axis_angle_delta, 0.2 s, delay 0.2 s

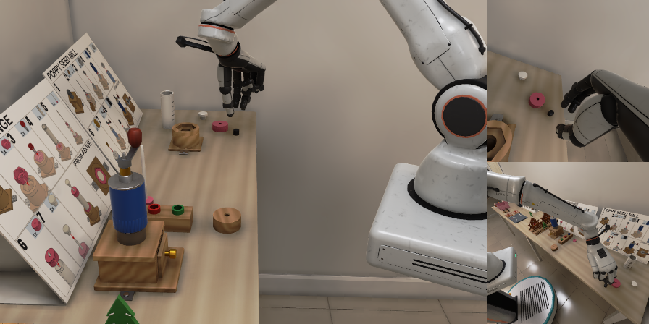R 659 -309 106, 0 -5 -100, -3 -100 5, 37, tips 21 37 177, 34 96 178, 9 96 178, -14 57 94, -31 56 84. Base. Camera 105 914 606, 35 -82 -45, -91 -40 2

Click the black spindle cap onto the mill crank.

position: 0.3 -3.4 -3.6; rotation: -0.20 -0.01 -0.98 6.1; thumb: 0.0 -0.1 0.0; ring: 0.0 0.0 -0.1; little: 0.0 0.0 0.0
